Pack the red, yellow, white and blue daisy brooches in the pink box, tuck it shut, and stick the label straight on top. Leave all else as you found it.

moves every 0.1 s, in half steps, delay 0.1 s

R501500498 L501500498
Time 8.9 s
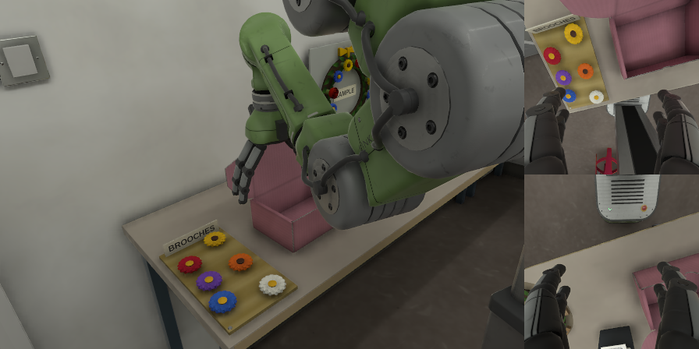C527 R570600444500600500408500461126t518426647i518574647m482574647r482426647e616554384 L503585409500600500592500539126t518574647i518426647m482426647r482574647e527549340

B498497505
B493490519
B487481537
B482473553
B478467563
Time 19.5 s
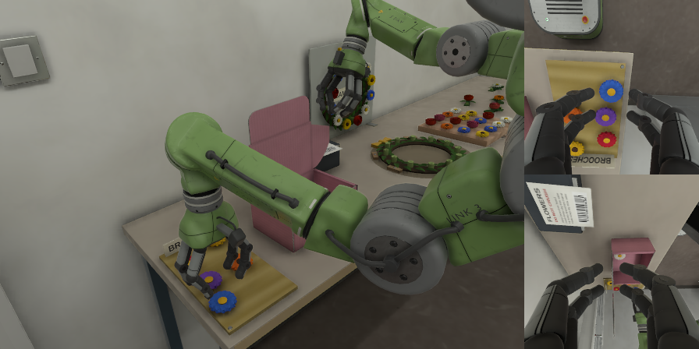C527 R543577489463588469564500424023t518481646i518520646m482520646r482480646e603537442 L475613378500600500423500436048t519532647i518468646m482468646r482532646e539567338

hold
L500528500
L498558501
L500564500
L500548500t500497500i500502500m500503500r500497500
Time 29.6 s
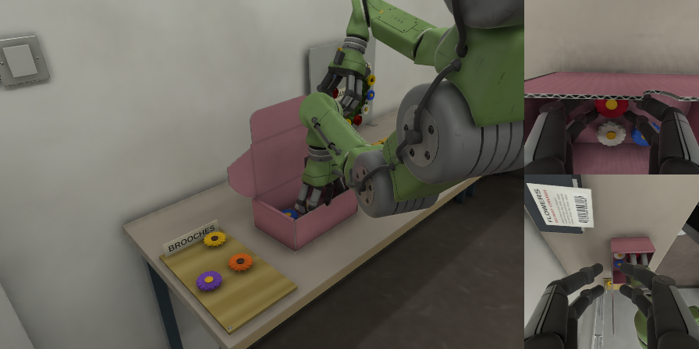C527 R544577489463587468564500424023t518481646i518520646m482520646r482480646e603537442 L529628447500600500424500435047t519532647i518469647m482470647r482530647e546568371

Li500500499
L498498497
hold
hold
hold
L493476493m500499500r500501500
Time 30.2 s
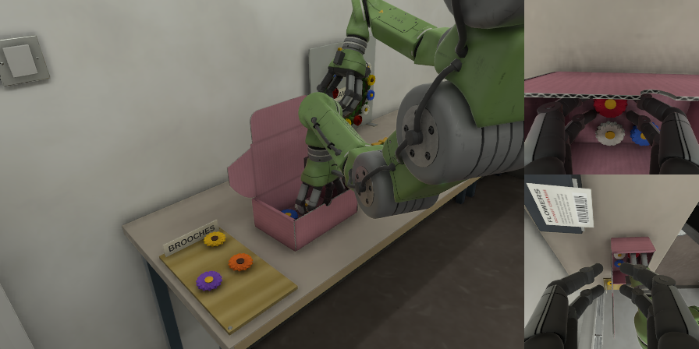C527 R543577489463587468564500424023t518481646i518520646m482520646r482480646e603537442 L529628447500600500424500435047t519532647i518469646m482469647r482531647e546568371

L479450485
L457426473
L436416463502504499500r500501500
L421416453501506497500
L412426447501508497500
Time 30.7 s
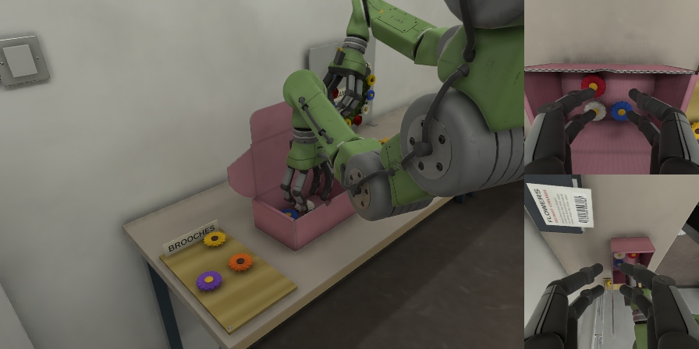C527 R544577489463587468564500424023t518481646i518520646m482520646r482480646e603537442 L517610440501600502422502437047t519532647i518469646m482468647r482532647e541566368

L403448441501508497500
L396474433501510497500
L393498433501510497500
L393516436502508499500
L391528441502508499500
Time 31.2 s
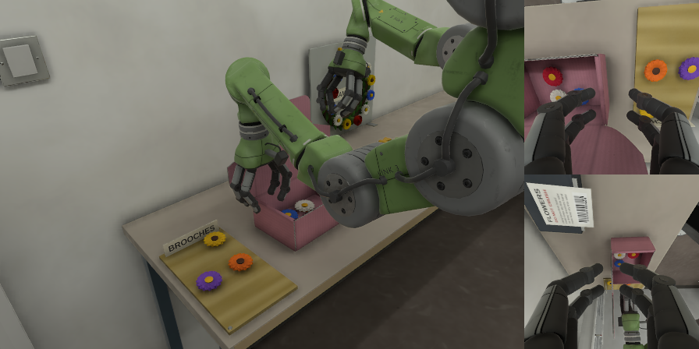C527 R543577489463587469564500423023t518481646i518520646m482520646r482480646e603537442 L490605424504600504418505444047t519532647i518469646m482468647r482532647e531563361

L391532448502508499500
L396528467502508499500
L408524485501506502500
L435512513501504502500
L463500535
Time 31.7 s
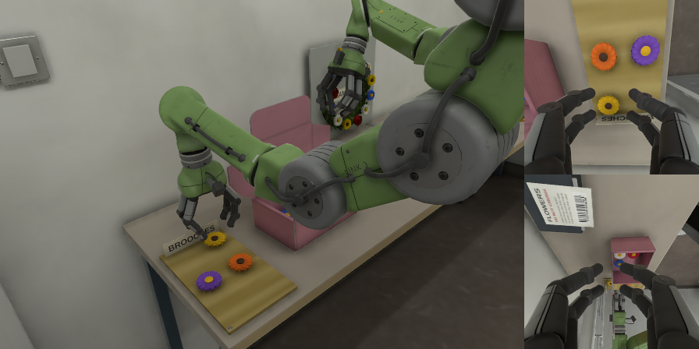C527 R543577489463588469564500423023t518481646i518520646m482520646r482480646e603537442 L465612418506600504414507449047t519532647i518469646m482468647r482532647e518560363

L490500544
L507506538
L512506523
hold
hold
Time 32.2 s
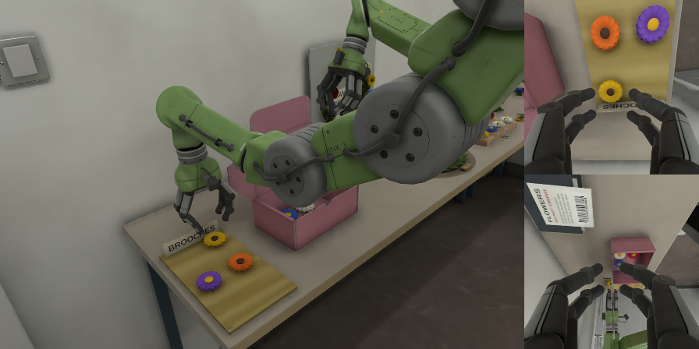C527 R543577489463587469564500424023t518481646i518520646m482520646r482480646e603537442 L465613426505600504414507449047t519532647i518469646m482468647r482532647e516557368

hold
hold
hold
L502500499
hold
hold
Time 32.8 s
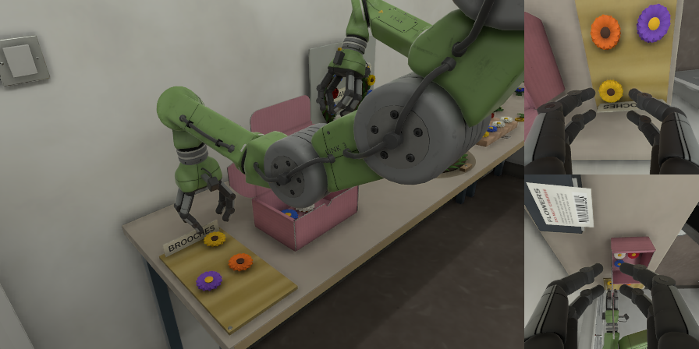C527 R543577489463588469564500424023t518481646i518520646m482520646r482480646e603537442 L465613426505600505414507449047t519532647i518469646m482468647r482532647e516557368

L503498498
hold
L502502499
L501526502
L502552503
L505556504
L504546502t500496500i500502501m500503500r500497500
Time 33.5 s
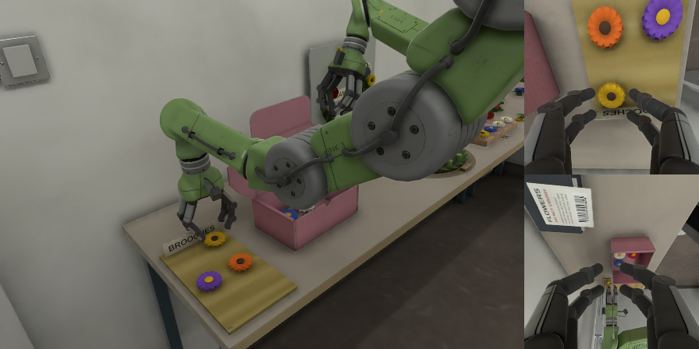C527 R543577489463588469564500423023t518481646i518520646m482520646r482480646e603537442 L465622427506600504414507449047t519532647i518469646m482468647r482532647e516558368

L503530501t500494500i500504501m500506500r500495500
L502516499t500494499i500505500
Lt500494500i500506500m500506500r500495500
Lt500494500i500506500m500506500r500495500
Lt499500500i500505500m500501500r500495500
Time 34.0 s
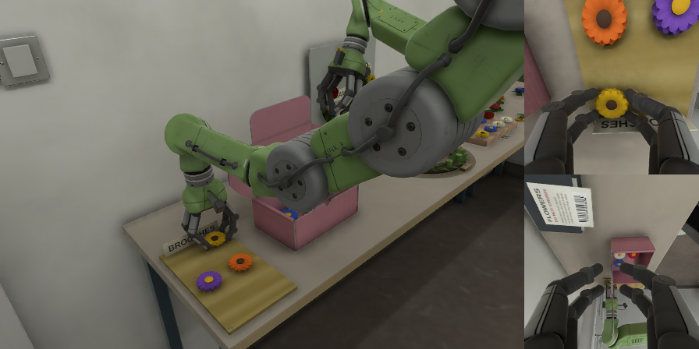C527 R543577489463588469564500424023t518481646i518520646m482520646r482480646e603537442 L465626427505600505414507449035t519524647i518474647m482474647r482527647e516559368

Li500500499r500495500
L501496497t500497499i500503499m500503499r500498500
L499474487t500492498i500507498m500509498r500494498
L499450472t500490498i500511498m500512497r500491498
L509438451500500500500r500491497
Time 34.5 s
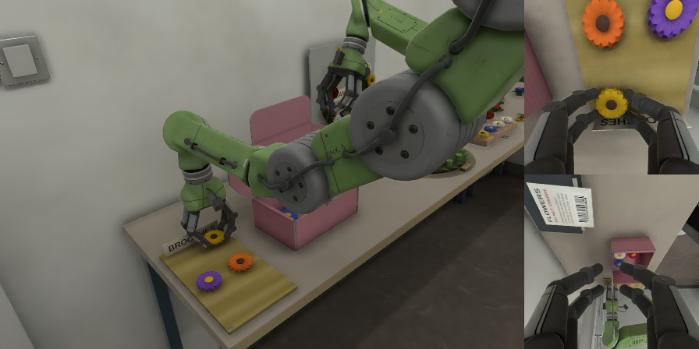C527 R543577489463587468564499424023t518481646i518520646m482520646r482480646e603537442 L465621425505600505414507449033t518524647i518475647m482475647r482525647e517560366

L525440439498496501500
L553446452497492502500i500510497
L577452479496492500500t500493498
L596458513496492500500
L603462539496492500500
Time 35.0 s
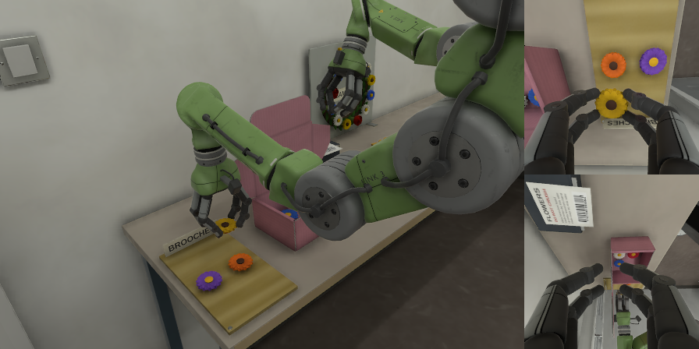C527 R543576489463588469564500424023t518481646i518520646m482520646r482480646e603537442 L477609416503600504417505445032t519523647i518475647m482475647r482525646e525564359

L604468555496492500500
L604474562497492502500
L602488563498492501500
L598506561498492501500i500509497m500510497r500493498
L585536548497492499500i500510497r500492498
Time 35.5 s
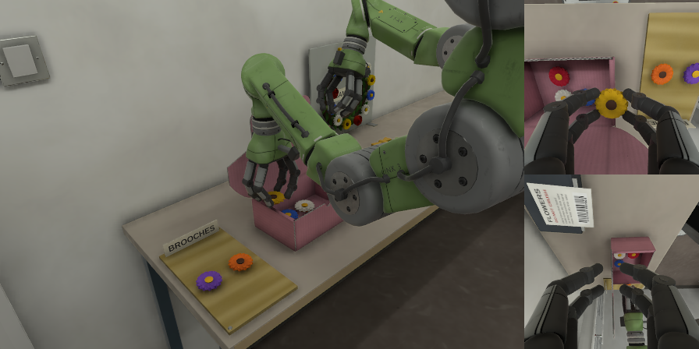C527 R543577489463588469564500424023t518481646i518520646m482520646r482480646e603537442 L506604433500600501422501438032t519523647i518475647m482475647r482525646e537564365

L569562534500494500500
L550584516502496499500
L533590503502498499500
L516574495
L506552494t500494498i500507498m500508498r500494498
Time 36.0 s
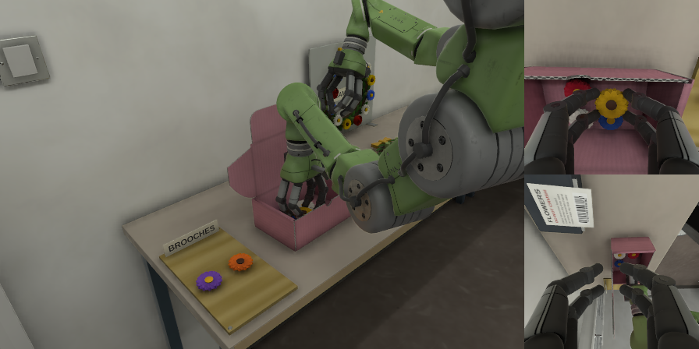C527 R543577489463588469564500424023t518481646i518520646m482520646r482480646e603537442 L518623437500600499424500435032t519523647i518475647m482475647r482525646e543570365

L500530496t500498500i500503500m500503500r500498500
L501516497t500501500i500499500m500499500r500501500
L499504498t500501500i500499500m500499500r500501500
Lt500502500i500498500m500498500r500502500
Lt500502500i500497500m500498500r500502500
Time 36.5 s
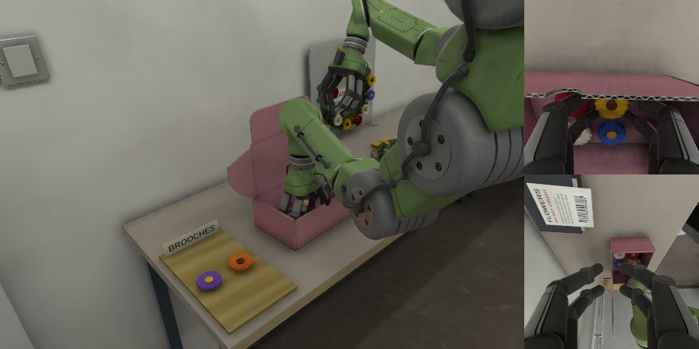C527 R544577489463587469564500424023t518481646i518520646m482520646r482480646e603537442 L518628437500600500424500435036t519526647i518473647m482473647r482527647e543571364

Lt500506500i500494500m500494500r500506500
Li500496500r500505500
Lm500497500r500502500
hold
L500498496t500500499
hold
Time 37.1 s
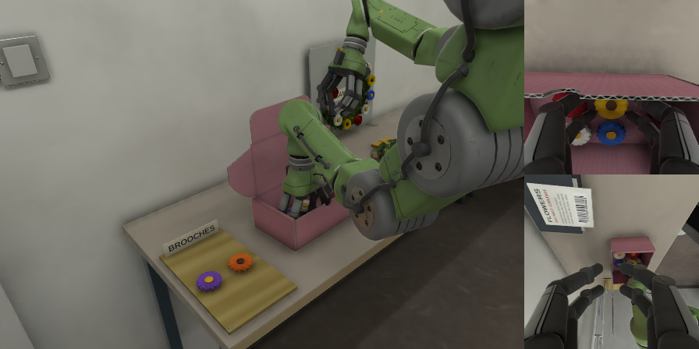C527 R543577489463587469564500424023t518481646i518520646m482520646r482480646e603537442 L518628437500600500424500435046t519531647i518469647m482468647r482531647e543571364

L499498498
hold
hold
L500474500
L498446501503504501500
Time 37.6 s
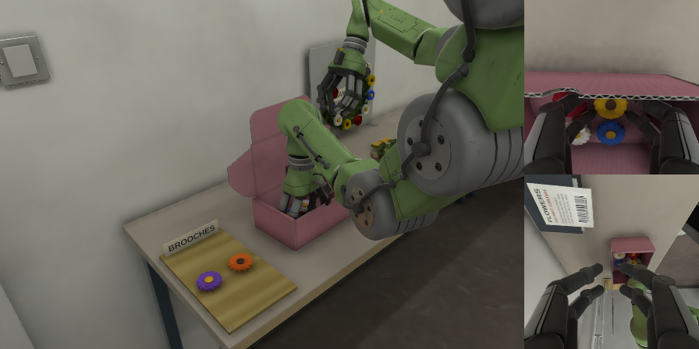C527 R543577489463587468564500424023t518481646i518520646m482520646r482480646e603537442 L518627437500600500424500435046t519531646i518469647m482468647r482531647e543571364

L490420499507520500500
L480408494513538499500t500498500i500504499m500504499r500497500
L467408485518550498500t500492500i500509499m500509499r500491500
L457420473521556499500t500494501i500505500m500505500r500495500
L453428463521560499500t500496500i500506499m500507499r500494499
